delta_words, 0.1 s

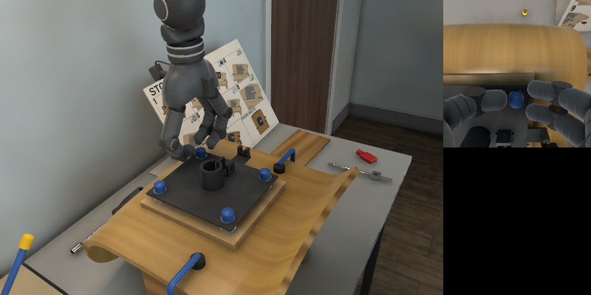R -70 387 600, 0 100 0, 61 -1 79, 22, tips 0 -23 158, 15 21 160, -15 22 160. Base. Camera 625, -4 54 84, 100 7 0

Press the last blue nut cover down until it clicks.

R up 6 open 1t500500501i500500500m500500500 B500500500
